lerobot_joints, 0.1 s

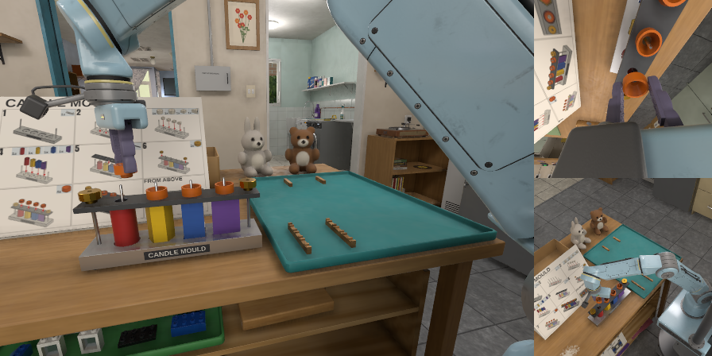R joints -59 34 -15 69 -19 94 76, 425 449 155, -1 0 -100, -86 -50 1, 31. Torso joints 350. Base. Camera -26 321 232, 94 -23 -25, -24 -97 -1
{"j1.pos": -59.3, "j2.pos": 34.1, "j3.pos": -15.1, "j4.pos": 68.9, "j5.pos": -19.4, "j6.pos": 94.2, "j7.pos": 76.4, "grip.pos": 44, "t1.pos": 349.8, "forward.pos": 0.0, "left.pos": 0.0, "turn_left.pos": 0.0}

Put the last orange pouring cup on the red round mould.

{"j1.pos": -59.2, "j2.pos": 34.5, "j3.pos": -15.1, "j4.pos": 68.2, "j5.pos": -19.5, "j6.pos": 94.5, "j7.pos": 76.4, "grip.pos": 35, "t1.pos": 349.8, "forward.pos": 0.0, "left.pos": -0.2, "turn_left.pos": 0.0}
